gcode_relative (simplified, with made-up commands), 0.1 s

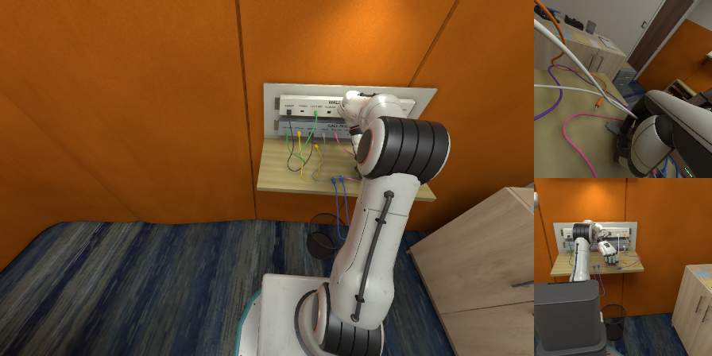R 537 -210 877, -5 -9 -100, -85 -52 9, 0, tips 24 54 154, 26 77 157, 9 62 105, -14 57 94, -30 55 84. Base. Camera 19 161 1419, 67 4 -74, 7 -100 0

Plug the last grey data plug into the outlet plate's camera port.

M100 (middle) 0.0 0.0 -3.0
M100 (ring) 0.0 0.0 -2.0
M100 (little) 0.0 1.0 -2.0
